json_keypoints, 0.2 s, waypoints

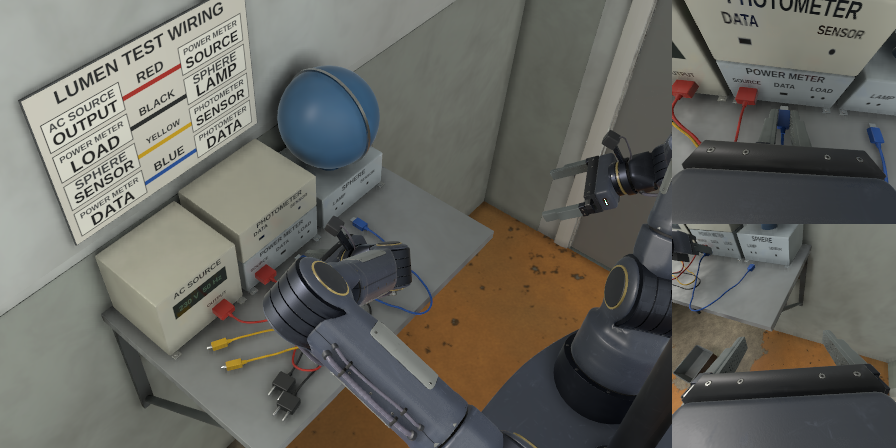R 329 -420 101, 75 33 -58, 40 -91 0, 110. L 602 -6 53, 83 4 -56, 4 -100 0, 17. Base. Camera -39 630 1138, 45 -50 -74, -75 -67 0
{"right": {"points": [239.6, -459.2, 170.1, 303.2, -360.3, 100.8, 355.7, -479.2, 101.1]}, "left": {"points": [502.7, -10.9, 119.9, 602.9, -24.7, 52.9, 601.3, 12.1, 52.9]}, "base": [0.0, 0.0, 0.000]}

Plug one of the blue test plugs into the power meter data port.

{"right": {"points": [239.5, -460.6, 168.6, 303.1, -361.4, 99.9, 356.2, -480.0, 100.6]}, "left": {"points": [516.6, -5.6, 109.7, 616.4, -12.4, 42.7, 615.7, 7.6, 42.7]}, "base": [0.4, 0.1, 0.000]}
